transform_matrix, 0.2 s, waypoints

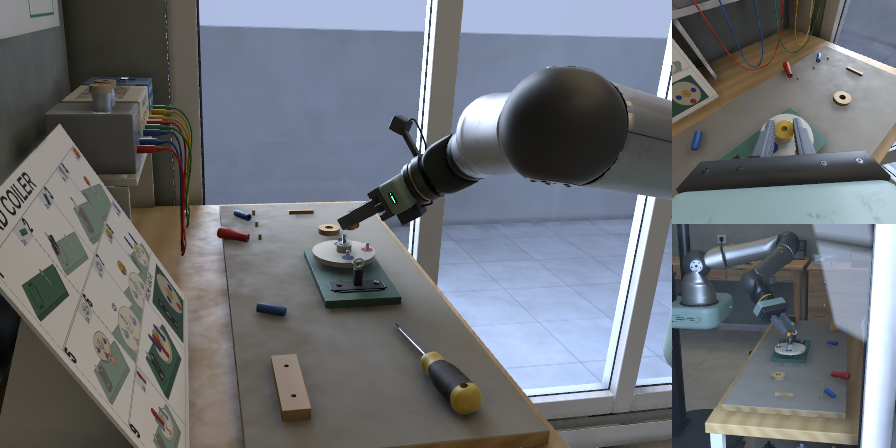R 471 -384 107, 64 -51 -58, -62 -79 1, 25. Base. Camera 702 558 429, -20 -92 -32, -98 20 3
matrix: 0.456 -0.616 0.642 0.471 -0.351 -0.788 -0.506 -0.384 0.818 0.005 -0.576 0.107; gripper: 0.025
base: 0.000 0.000 0.000

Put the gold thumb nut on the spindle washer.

matrix: 0.456 -0.616 0.642 0.475 -0.351 -0.788 -0.506 -0.387 0.818 0.006 -0.575 0.105; gripper: 0.000
